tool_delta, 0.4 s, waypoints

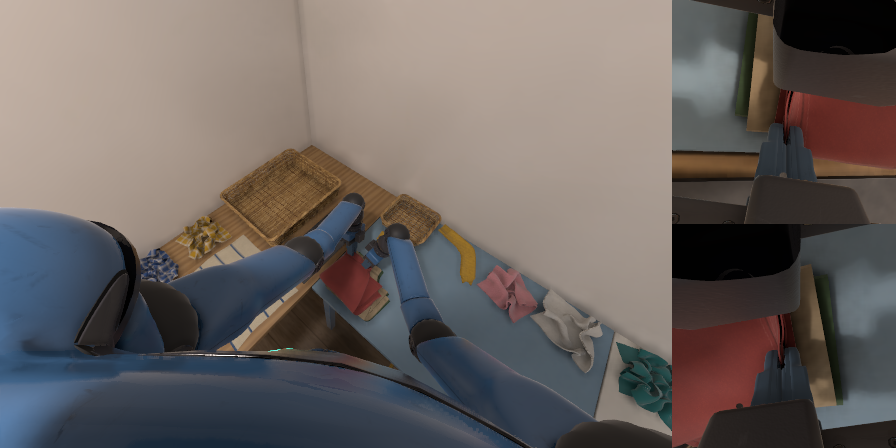R 117 854 387, -32 95 -1, 67 24 70, 4. L 62 855 443, 1 95 -32, -68 -22 -70, 4. Base. Camera 1690, 0 83 56, 100 0 0

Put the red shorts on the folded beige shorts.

R500500500500500500499 L498491498507499502526 B500500500
